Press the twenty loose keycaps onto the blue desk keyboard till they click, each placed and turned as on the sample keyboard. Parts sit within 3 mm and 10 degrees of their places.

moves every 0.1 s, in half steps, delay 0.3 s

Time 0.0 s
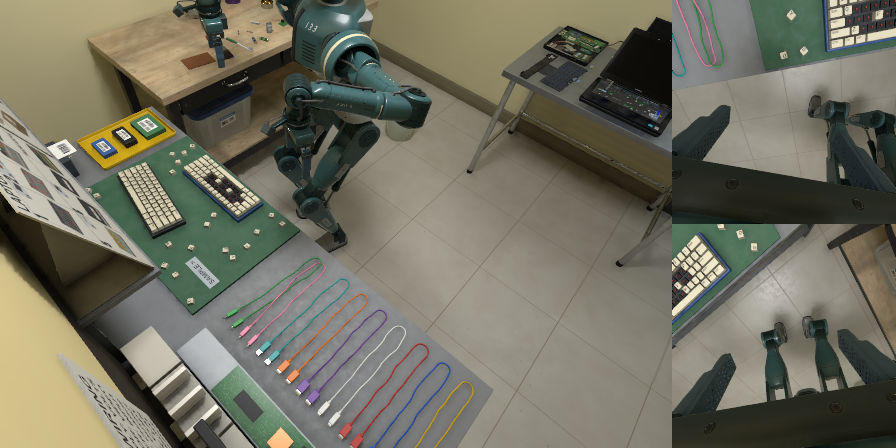C552 R418676551501600500459500591110e411632625 L487688452500600500460501592110e558651466

hold
B501501503
B504503510
B508507521
B513511532
B517514542
B520517551
B522520559
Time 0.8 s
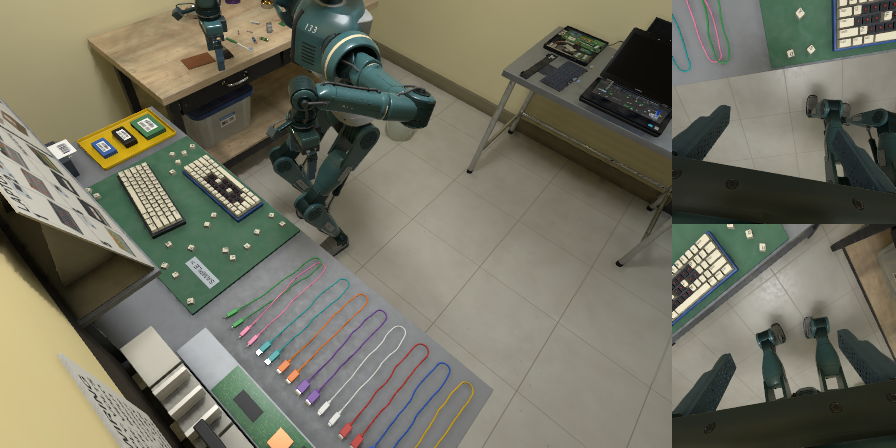C552 R419676545501600500456500590110e409632620 L492688449500600499457501590110e561651466

B525523567
B527525573
B529526577
B530528581
B531528582
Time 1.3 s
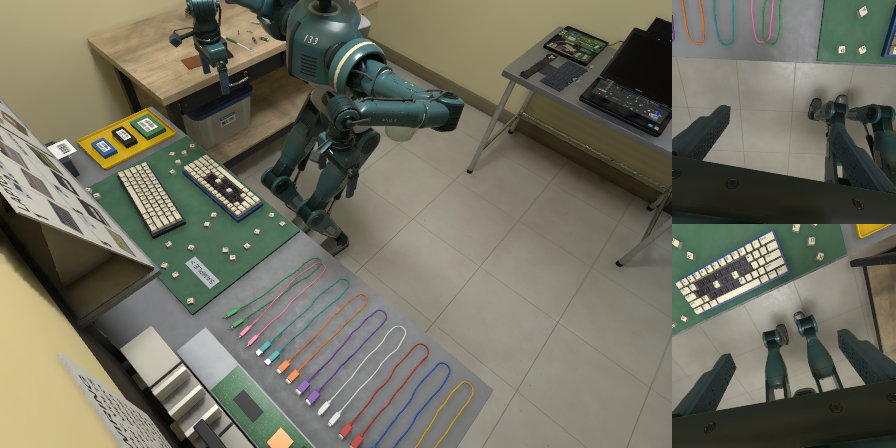C552 R425676512500600500438500579110e400632586 L516688433500600500439501579110e579651464

B531529583
B530528581
B529527579
B528526576
B527524570
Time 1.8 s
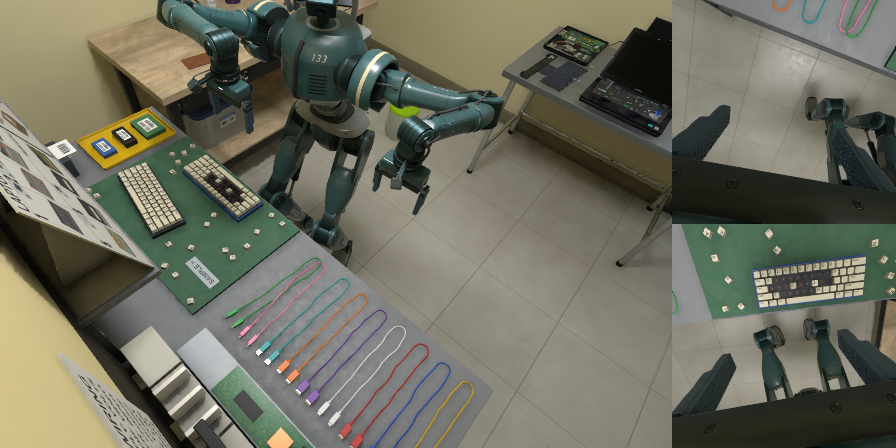C552 R445676469500600501418500557110e400632533 L556688420500600500418500558110e606651469

B524522564
B521519556
B518516547
B515512538
B511508528
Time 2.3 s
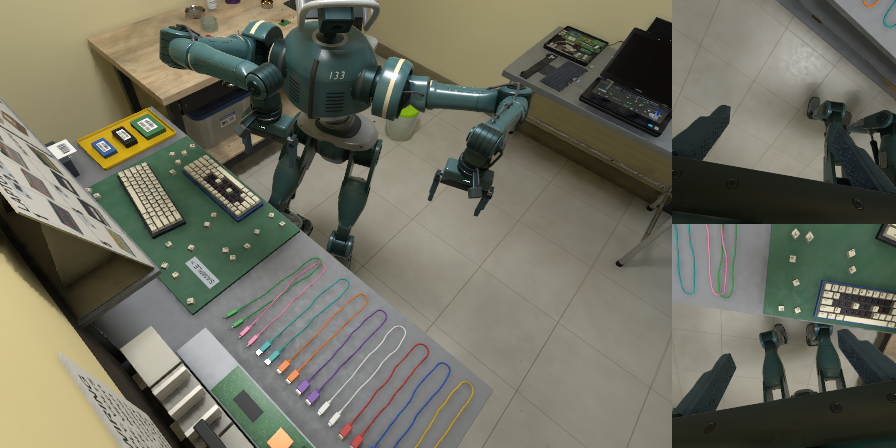C552 R470676440500600501407500536110e413632487 L589688419500600500407500537110e629651480

B506505517
hold
hold
hold
hold
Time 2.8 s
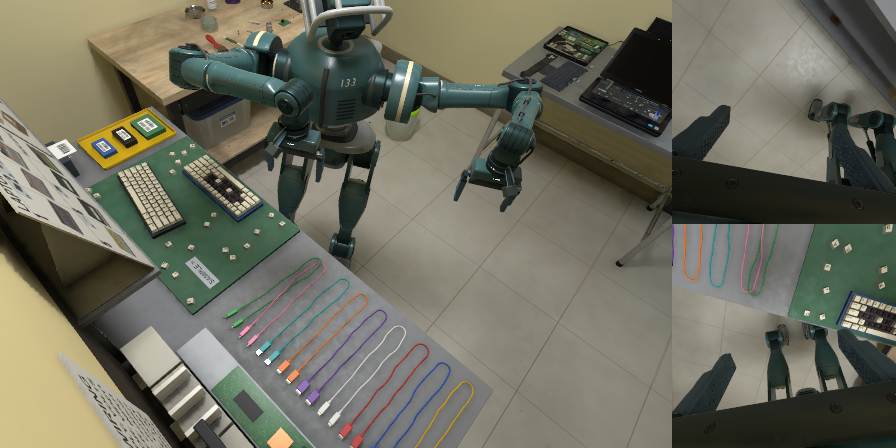C552 R487676427500600501403500524110e423632467 L607688422500600500403500524110e639651487

hold
hold
hold
R492514498500502500460
R482532497498506501460
R469554493496510501460
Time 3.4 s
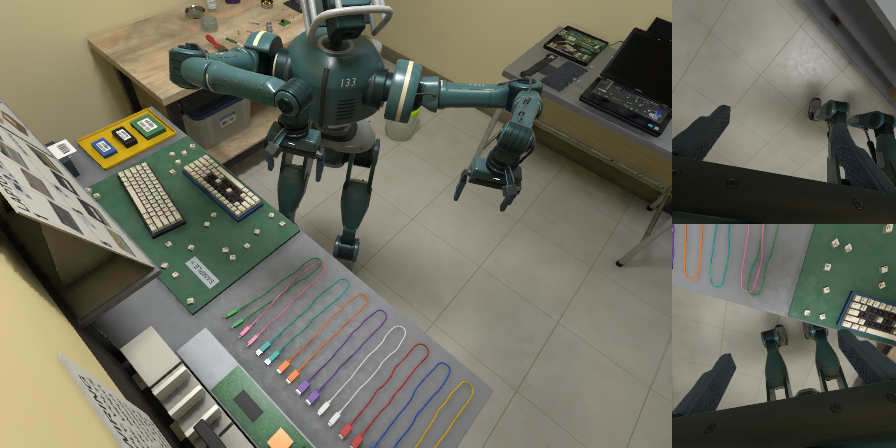C552 R486676428500600501403500524110e423632467 L607688422501600500403501525110e639651487

R457570490496514501460
R449586488493516502460
R445596488493518504460
R443600488493518504460
R441600487493518502465e461538514
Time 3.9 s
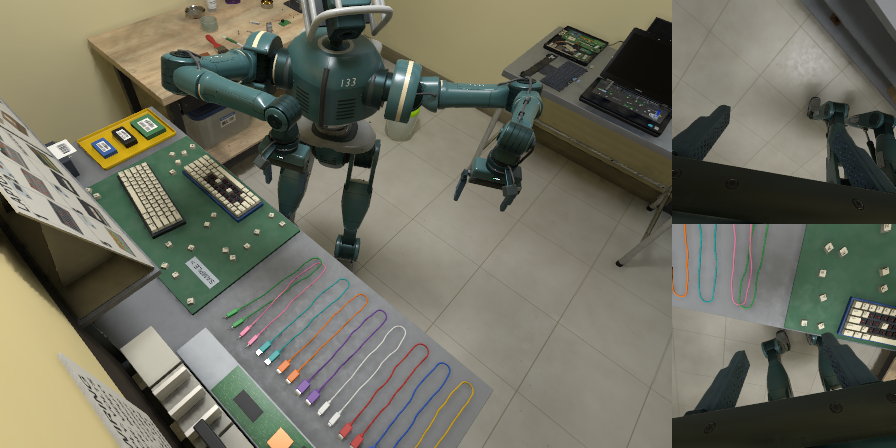C552 R479688426499600498405500532074e417637467 L607688422501600500403501525110e639651487

R443598488493518502500
R443598488493518504500
R445600488493518504500
R445600488493518504500
R449594489494518505500
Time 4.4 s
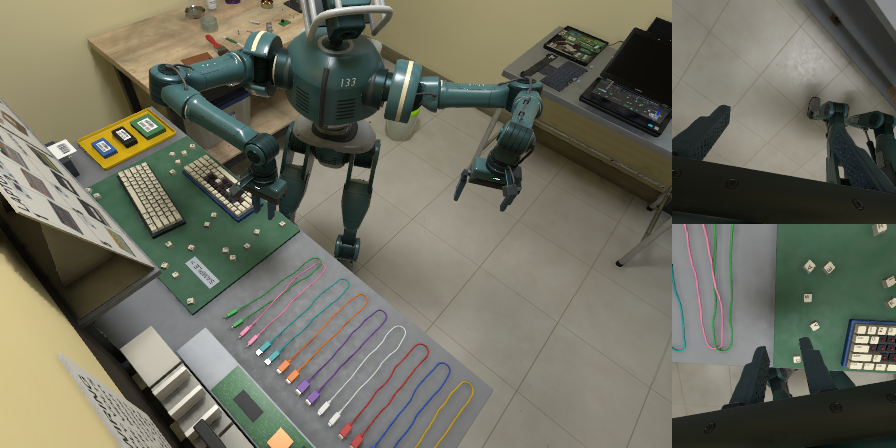C552 R464714423496600492412500547029e407648470 L607688422501600500403501525110e639651487

R455586491494516505500
R467568493495512503500
R478548496495508503500
R490524497498504501500
R496508499
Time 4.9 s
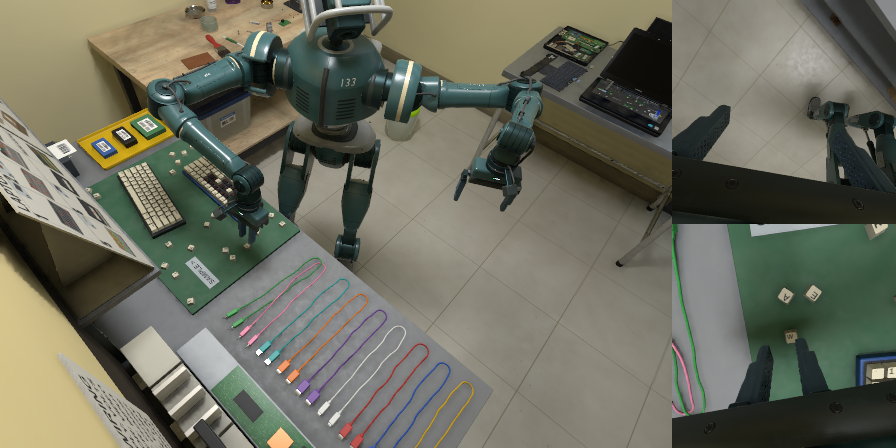C552 R452739420490599488420500560026e402660472 L607688422501600500403501525110e639651487

hold
hold
R499510502500504500500
R499522504500506500500
R499526502
R500522500500502500500e506504495
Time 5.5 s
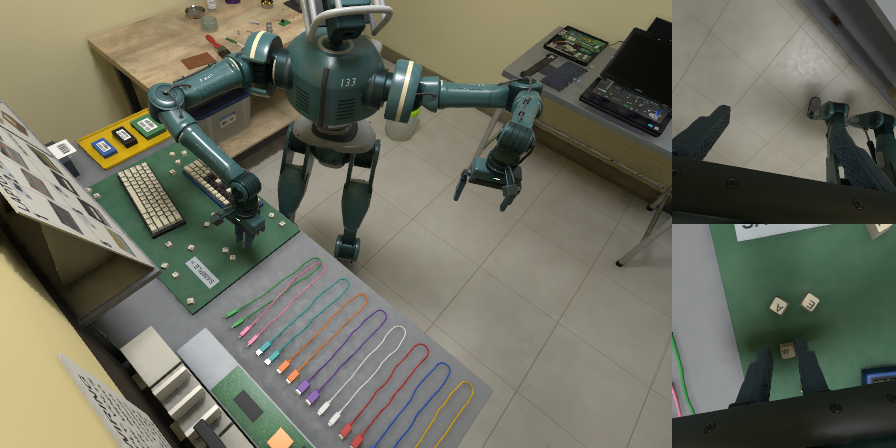C552 R449744420489598486421500562026e401663472 L607688422501600500403501525110e639651487

R500516500
R502510501
hold
hold
R498500499500500500487
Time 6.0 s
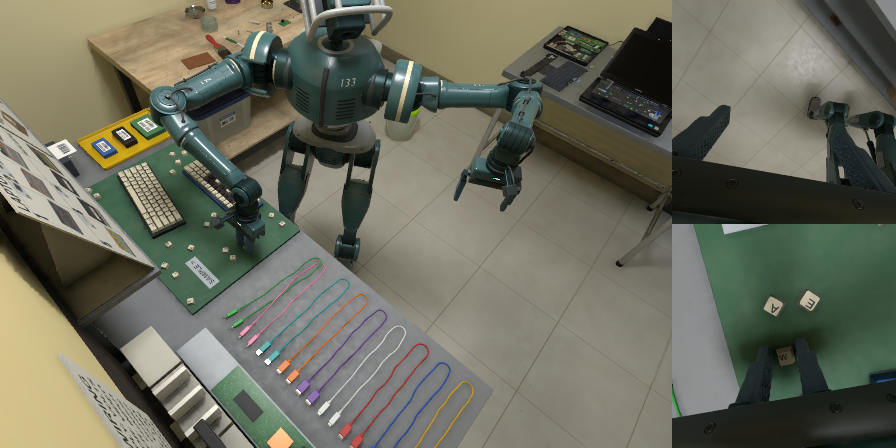C552 R449749420489599487423500564026e402665471 L607688422501600500403501525110e639651487

hold
R500500500
hold
hold
R500500500500500500495
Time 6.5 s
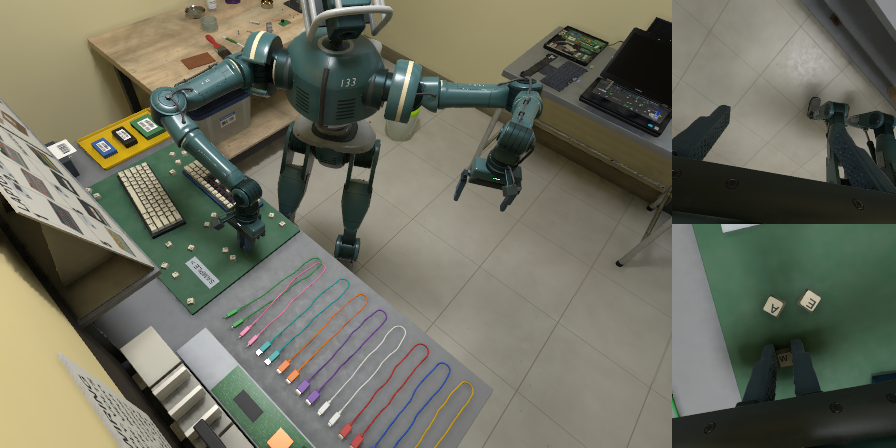C552 R449749420489599487423500564017e402666471 L607688422501600500403501525110e639651487

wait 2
R499486504
R495470509
R488458528
R479454550500502500500
R471458573502504501500
R467468584502504501500
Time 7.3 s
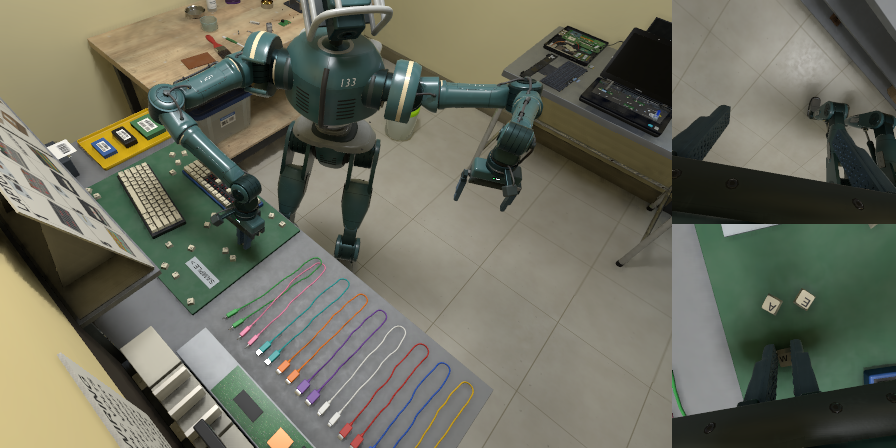C552 R449747421489598487423500564015e401664472 L607688422501600500403501525110e639651487

R463480591
R463490593502504501500
R463498591
R469506580500504500500e463502571
R476512562
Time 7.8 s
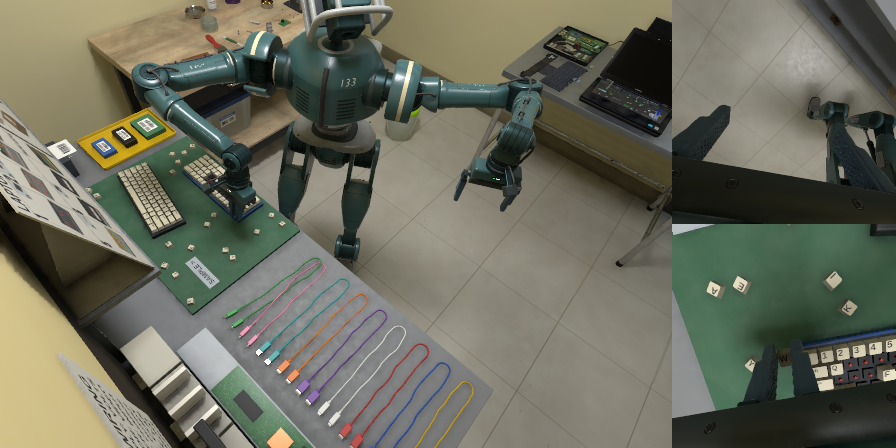C552 R441737442488598487425500566015e389659487 L607688422501600500403500525110e639651487

R485516539
R492512521
R498506506502500501500
R500500500
hold
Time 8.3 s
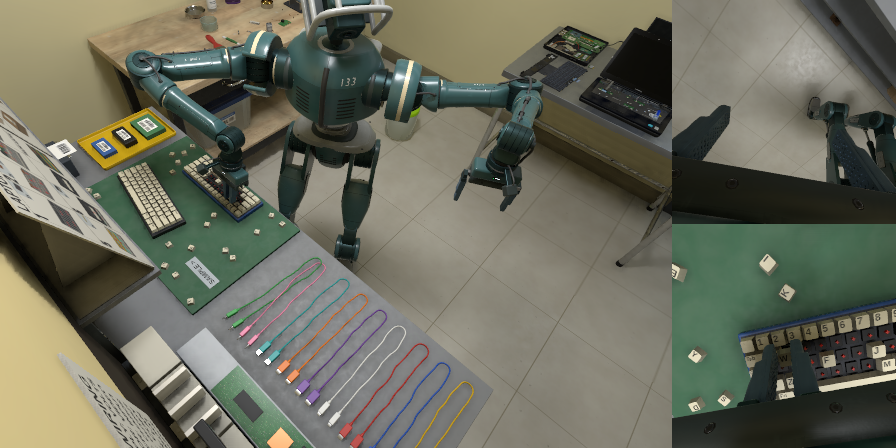C552 R434739458488599487427500568015e380660502 L607688422501600500403501525110e639651487

hold
hold
R500510500
R499518502498502499500
R499516502
R499510502
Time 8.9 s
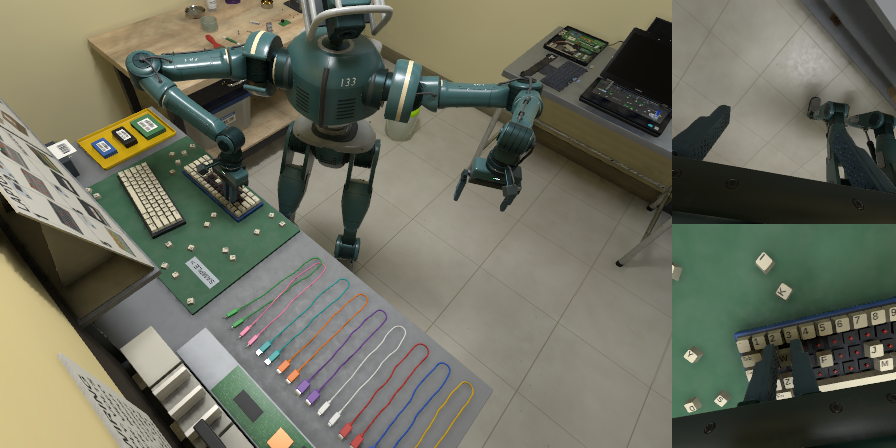C552 R434739458488599488427499568015e380660503 L607688422501600500403501525110e639651487

R500506500
R500504500500500500510
R500500500500500500506
hold
hold
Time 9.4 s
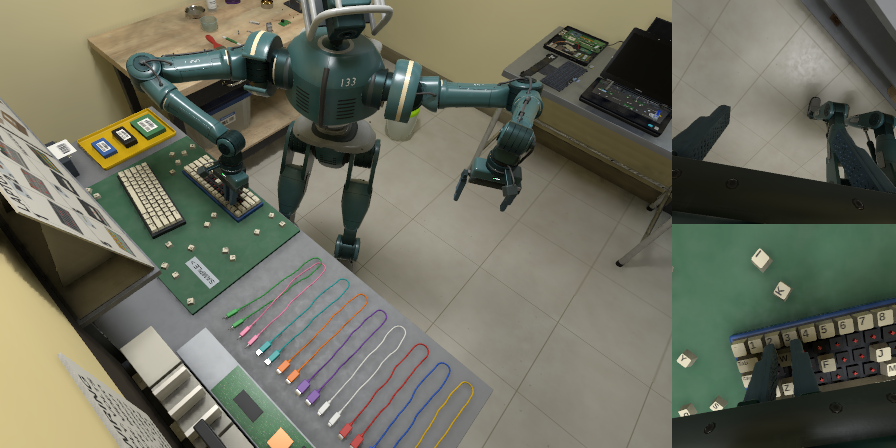C552 R434743459488598487427500568016e380662503 L607688422501600500403501525110e639651487

hold
hold
R500496500
R498490499502500501479
hold
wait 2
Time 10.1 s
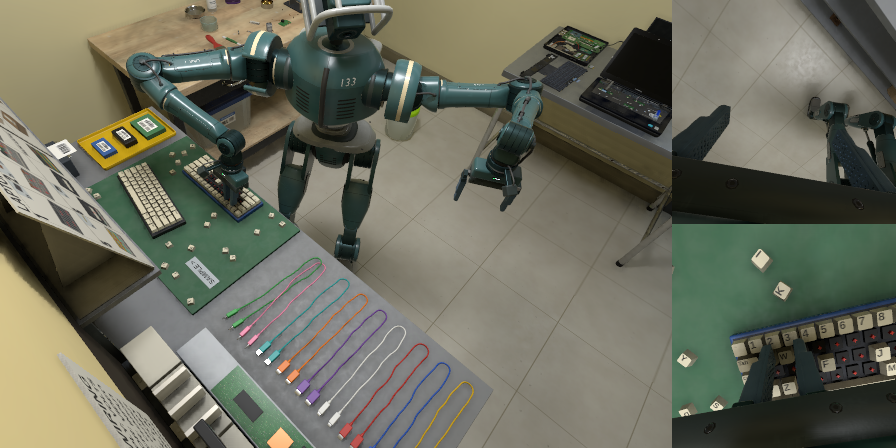C552 R434742459488598487427500568021e380662503 L607688422501600500403501525110e639651487

hold
hold
hold
R502506501
R500514500
R500520500
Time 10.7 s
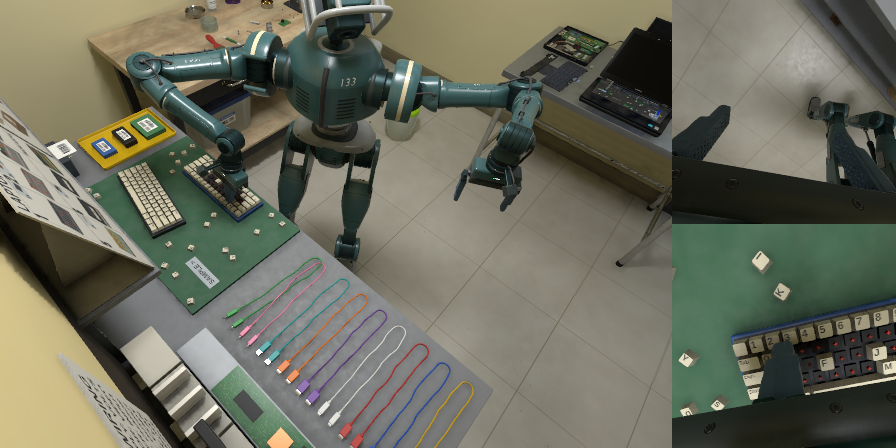C552 R434741459488599488427499568000e380661503 L607688422501600500403501525110e639651487

R500520500
R500520500501500498500
hold
hold
hold
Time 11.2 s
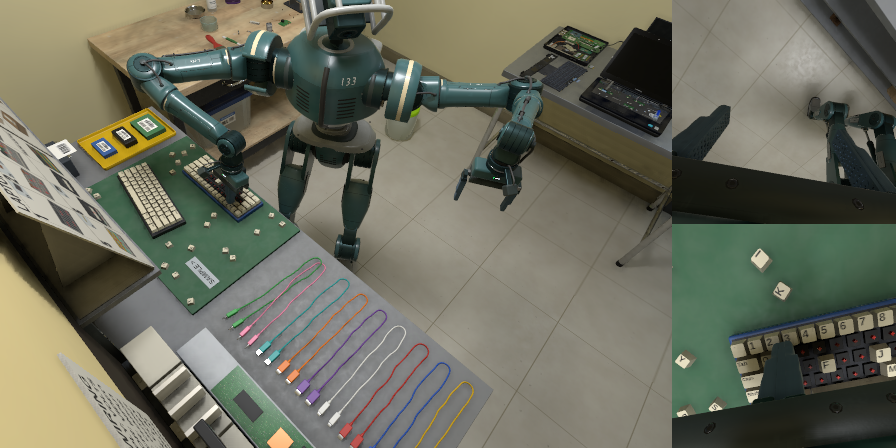C552 R434743459488598488427499568000e380662502 L607688422500600500403501525110e639651487

hold
R495500490500498500500
R486482477500496500526
R471474450498490499500
R462478435500482500500
R453488418500478500500e506484487
R448494406500476500500
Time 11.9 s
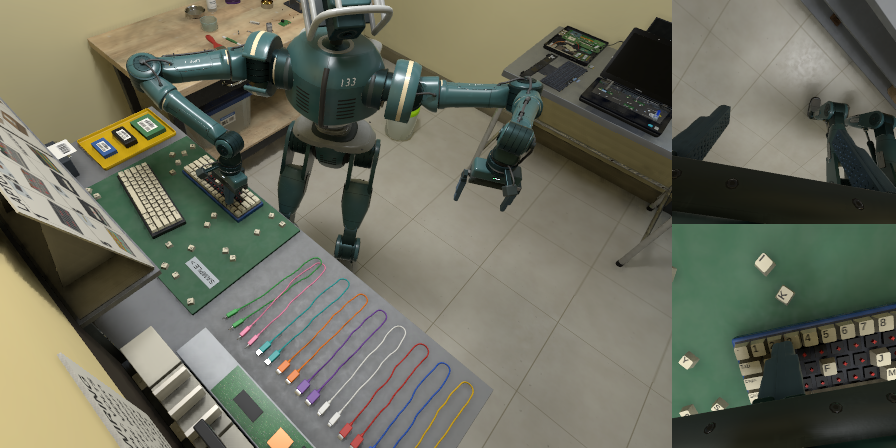C552 R433742458488599488426499567000e380662503 L607688422501600500403501525110e639651487

R447500403500474500500
R448506406500474500500
R449512410498474501500
R455516418498478501500
R465520440500482500500
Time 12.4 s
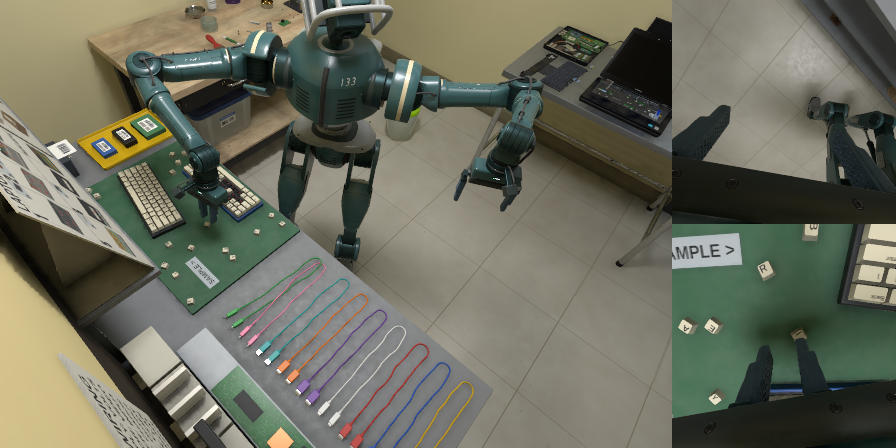C552 R421739435491599486414500552026e382659499 L607688422501600500403501525110e639651487

R478520460500488500500
R489514480
R498506493498498501500
hold
hold
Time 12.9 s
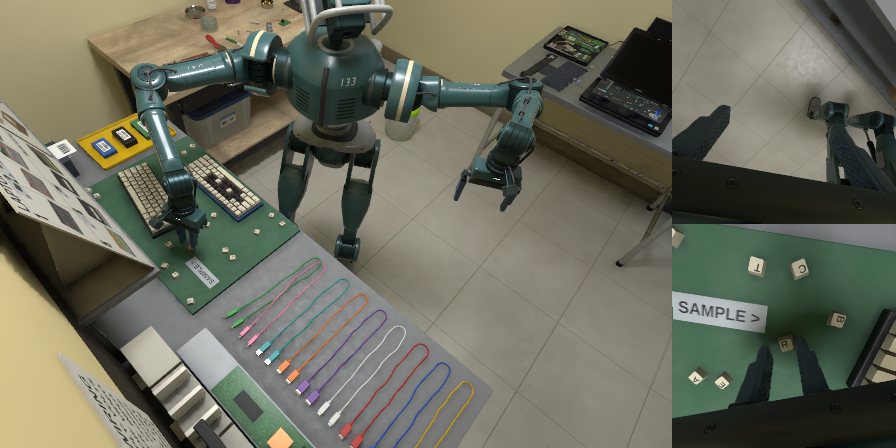C552 R410743417494599485407500536026e386662490 L607688422501600500403501525110e639651487

R498510501
R497522503500502500500
R497526503
R500522500
R500516500e503502497
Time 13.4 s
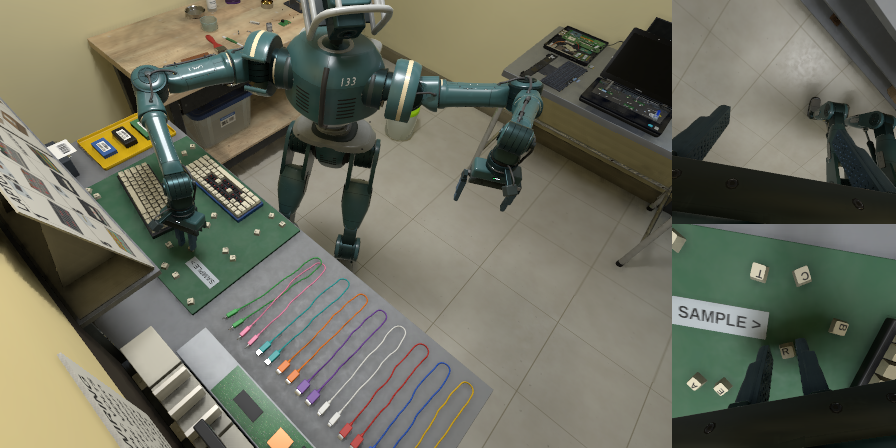C552 R410744416494598484406500535026e386663490 L607688422501600500403501525110e639651487

R500510500e504496495
hold
hold
hold
R500500500501500498487
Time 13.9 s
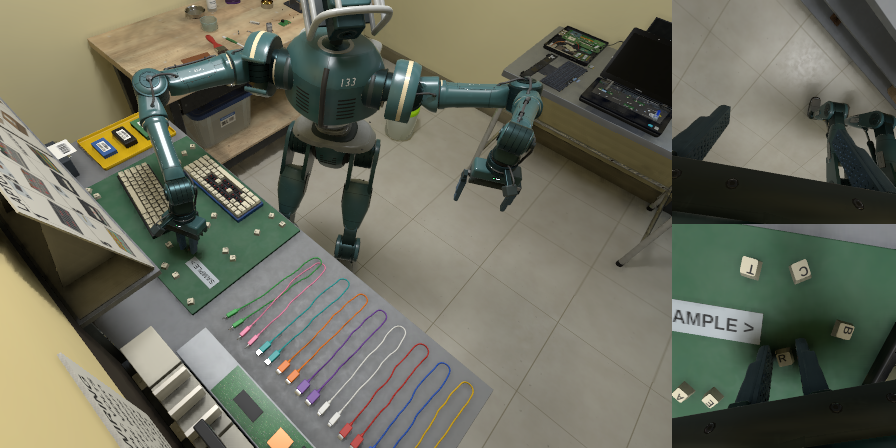C552 R410749416494598484407500535026e387665489 L607688422501600500403501525110e639651487

hold
R500502500500500500500
hold
R500502500500500500496
hold
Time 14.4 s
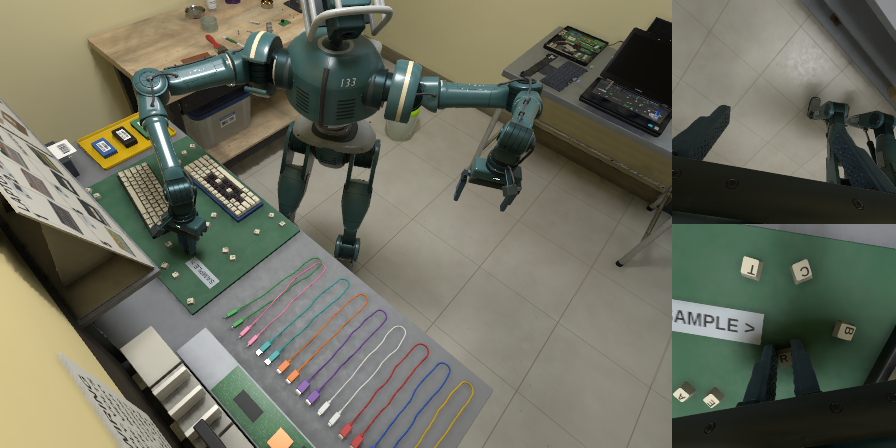C552 R410749416494599484407501536015e387664489 L607688422501600500403501525110e639651487

hold
R502484507500502500500
R506468516500504500500
R516454540500510500500
R524452567500516500500
R532458590500522500500
R538470607502524501500
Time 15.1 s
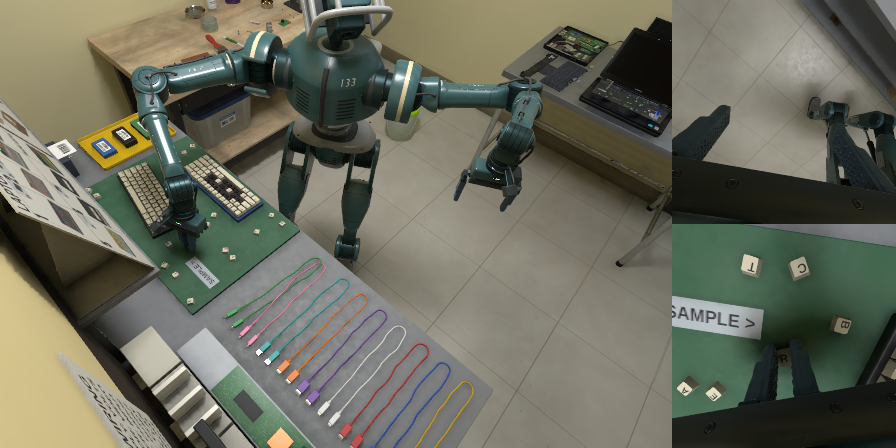C552 R410747417494599484407500536015e386663491 L607688422501600500403501525110e639651487

R542482616502526501500
R543490617502526501500e478498560
R541500612500524500500e485504552
R536508600500522500500e487510544
R528516577502516499500e492508527
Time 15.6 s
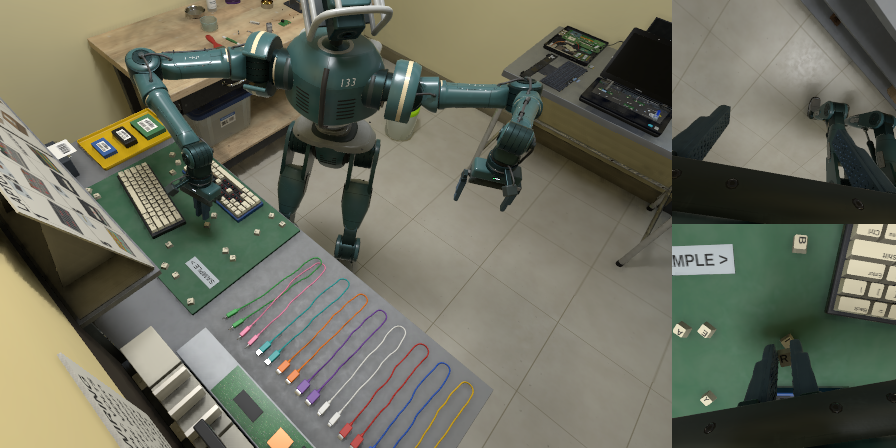C552 R419737442490598485416500554015e379659506 L607688422501600500403501525110e639651487

R519518551502512499500e496508513
R509514526
hold
hold
hold
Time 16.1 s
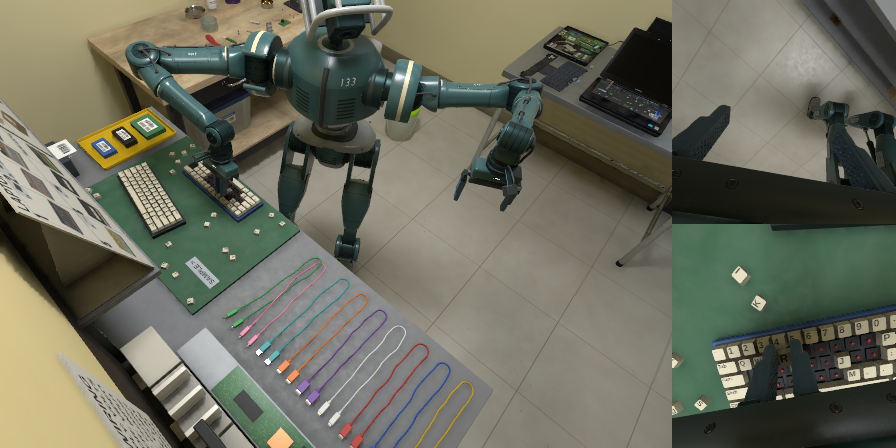C552 R427738464488599487426500567015e377661515 L607688422501600500403501525110e639651487

R501510498
R499518498
R498518499
R500510500
R500506500
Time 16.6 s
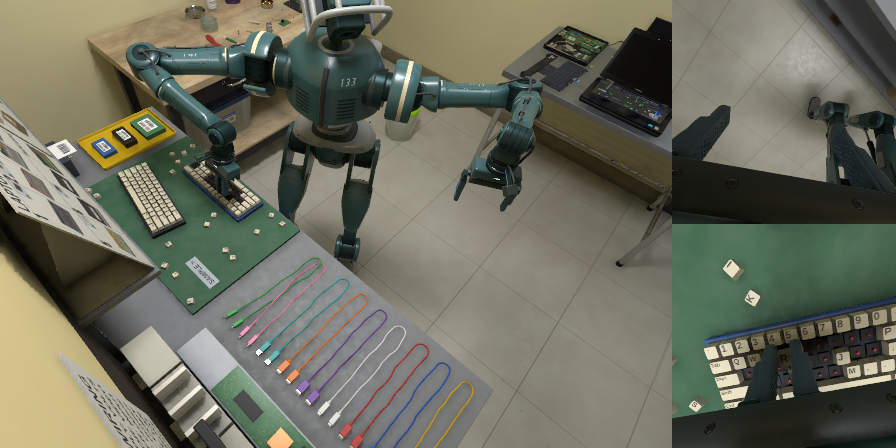C552 R427740465488599488426500568015e377662515 L607688422501600500403501525110e639651487

R500502500500500500510
R500500500500500500507
R500500500
hold
hold
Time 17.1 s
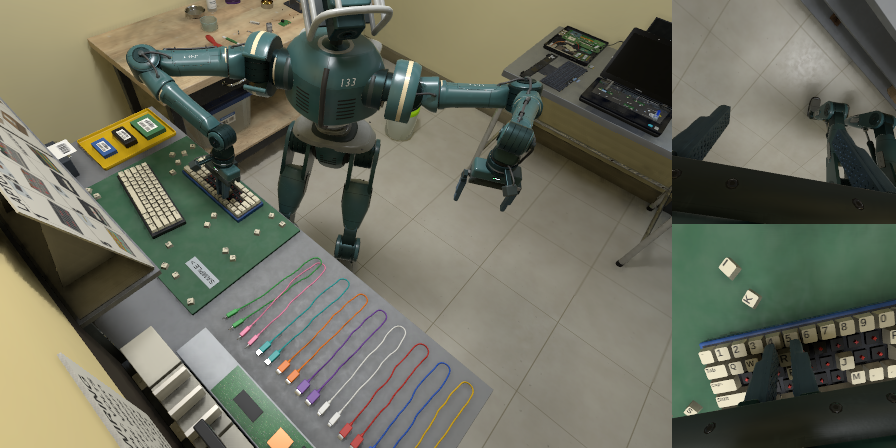C552 R427743465488599488426500568019e377663514 L607688422501600500403501525110e639651487

hold
R499494502
R499488502500500500478
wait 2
R500500500
hold
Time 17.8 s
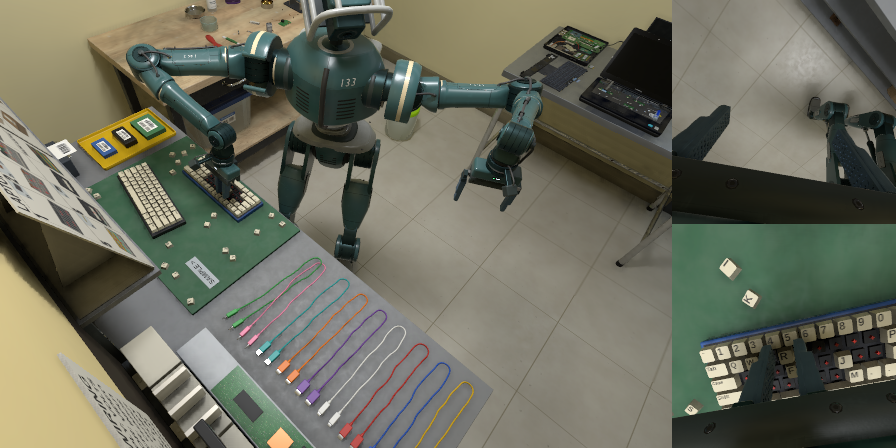C552 R427742465488599488426500568022e377663515 L607688422501600500403501525110e639651487

hold
hold
R500506500
R500514500
R500520500
R500520500
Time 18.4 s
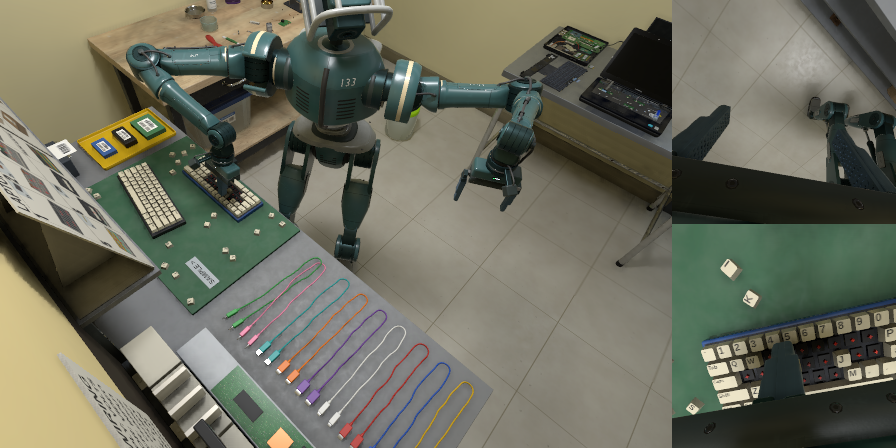C552 R427741465488599488426500568000e377662515 L607688422501600500403501525110e639651487

hold
R500520500
hold
hold
R511500497500504500500
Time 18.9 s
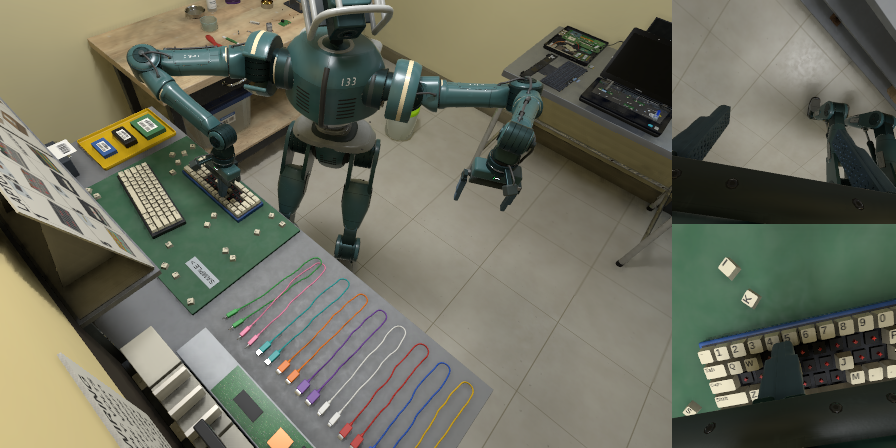C552 R427743465488598487426500568000e377663514 L607688422500600500403501525110e639651487

R526482491500512500526
R554476480500534500500
R576478474500556500500e541486387
R597492468498574499500e565490361
R605502461498582499500
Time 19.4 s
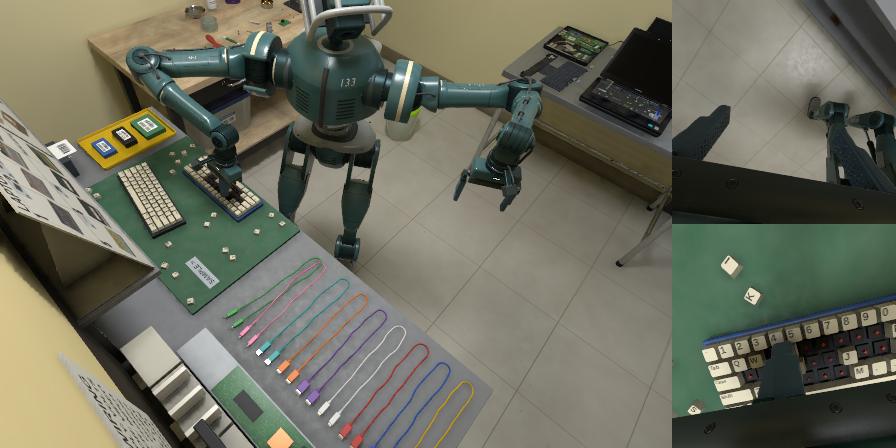C552 R429742464487598488429499570002e378663511 L607688422501600500403501525110e639651487

R604510463498582499500
R594514469501576498500
R569518476499560498500
R544522484498542499500
R521516493498522499500
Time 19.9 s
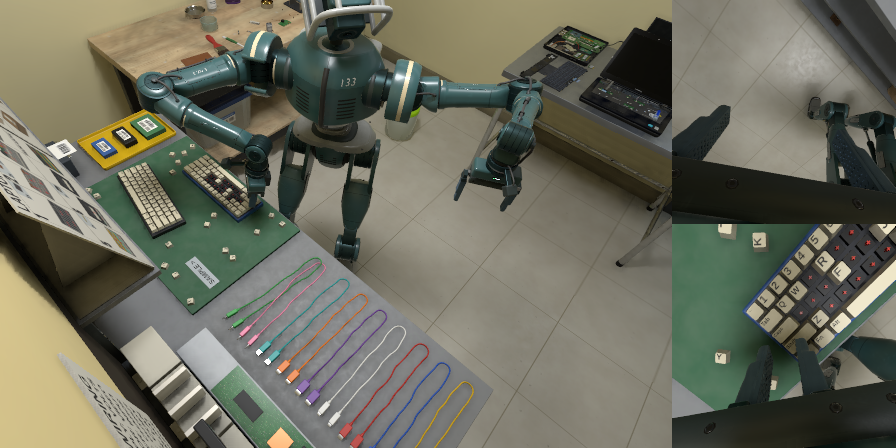C552 R451739457482598497477499597026e395663479 L607688422501600500403501525110e639651487

R507506498
hold
hold
hold
R498510499
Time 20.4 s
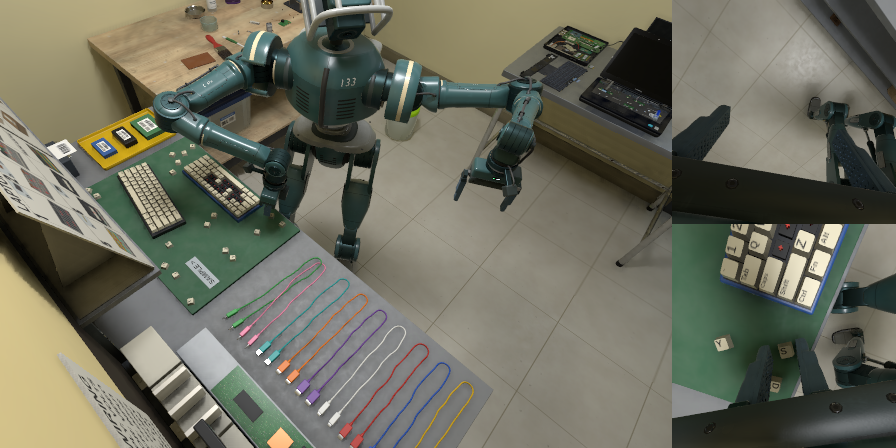C552 R464744453482598504517499598026e404668470 L607688422501600500403501525110e639651487

R498520499502502501500
R500524500
R500520500
R500516500
R500510500
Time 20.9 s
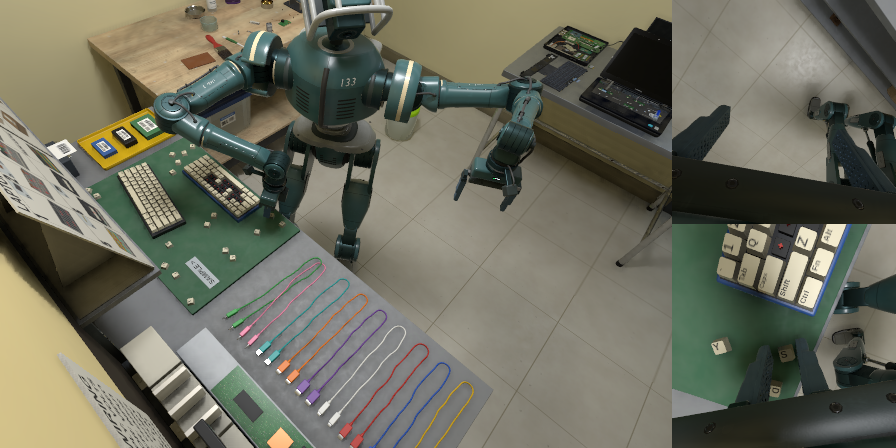C552 R464746453482598504518499598026e404669470 L607688422501600500403501525110e639651487

R500504500
hold
R500500500500500500487
hold
hold
hold
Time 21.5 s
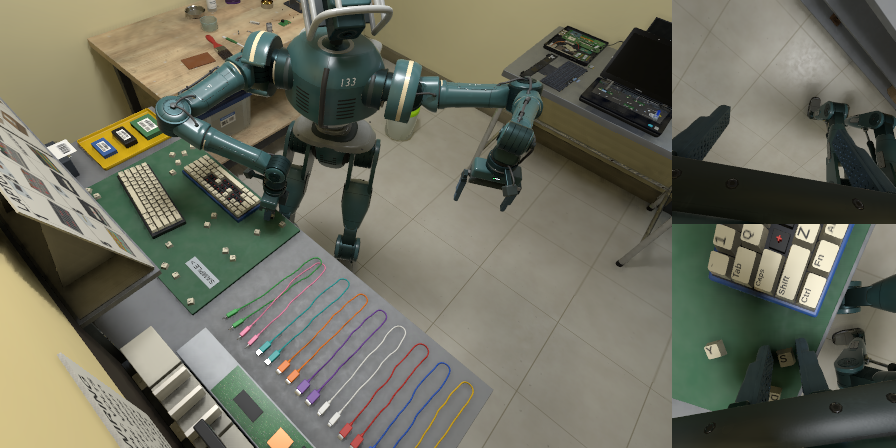C552 R464749453482598504518499598026e405671469 L607688422501600500403501525110e639651487

R500500500500500500496
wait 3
R496486501498496499500
R489468503498488499500
R472456511500466500500
R453454518500442500500e454458543
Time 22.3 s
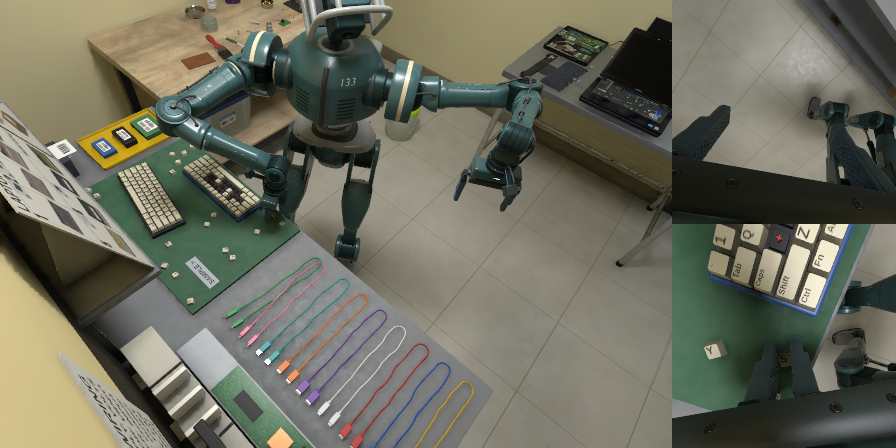C552 R464749453482598504518499598015e405671469 L607688422501600500403501525110e639651487

R432462526500424500500e434460569
R418472531500418500500e426466591
R416486532502420501500
R423498530502426501500
R441508523500440500500
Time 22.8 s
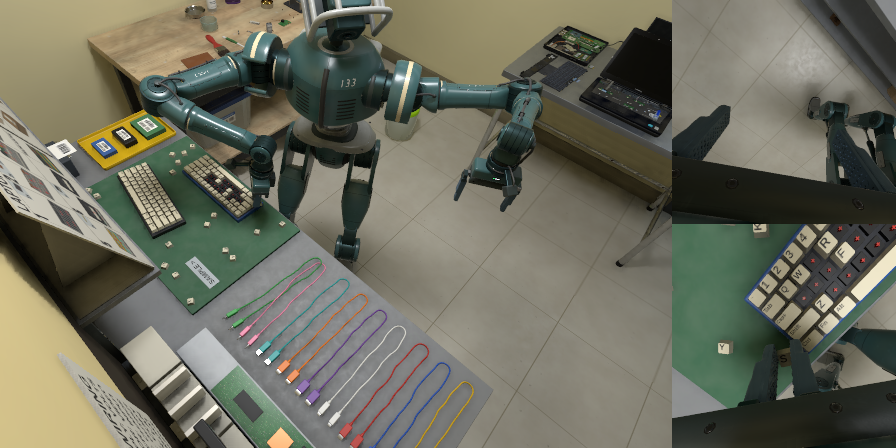C552 R452739457484599495472500596015e395662479 L607688422500600500403500525110e639652487

R460512516499458502500
R481512507501478502500
hold
R500502500
R499500502500500500500
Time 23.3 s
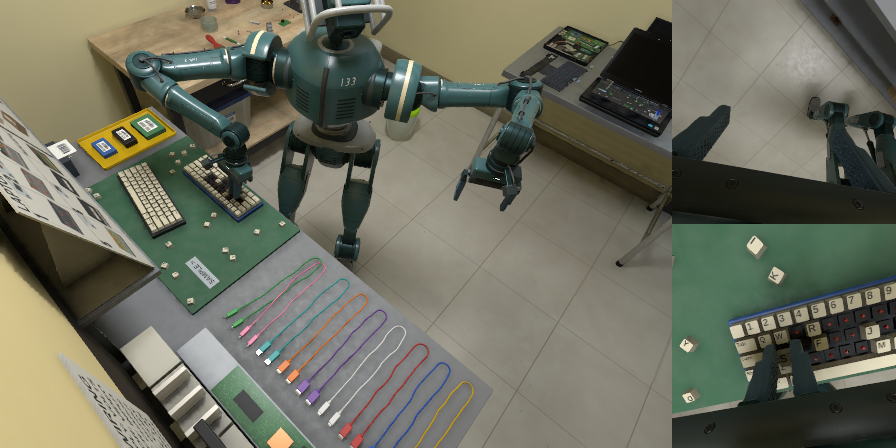C552 R437739463488599487429501570015e380661503 L607688422501600500403501525110e639651487

hold
hold
R500508500
R500516500
R500516500
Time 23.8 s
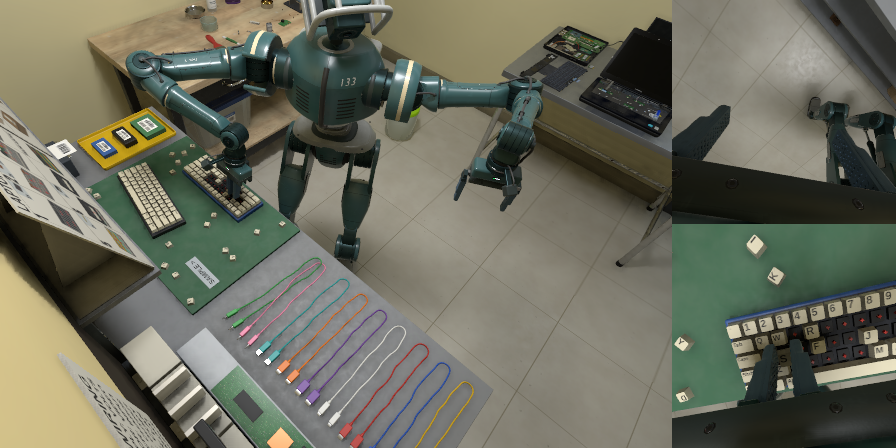C552 R436739463488599487426500568015e380661504 L607688422501600500403501525110e639651487

R500510500
R500506500
R500504500500500500510
R500500500500500500507
R500500500
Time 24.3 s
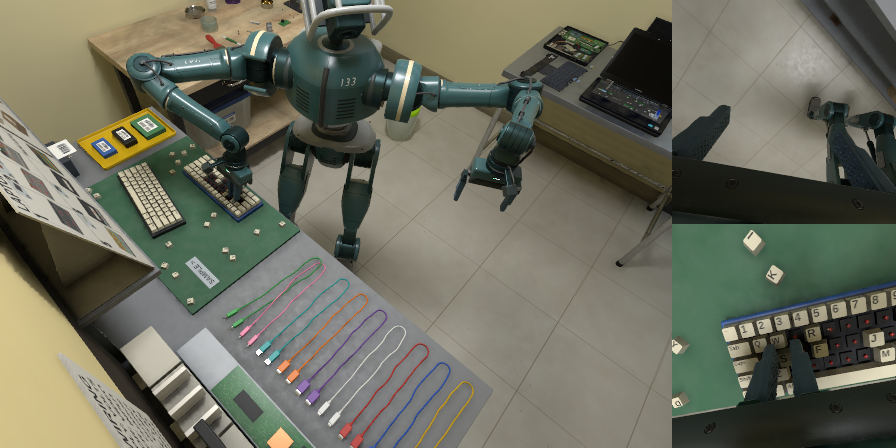C552 R436742463488599488426500568015e380662503 L607688422501600500403501525110e639651487

hold
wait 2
R500494500
R500488500500500500478
R500490500
hold
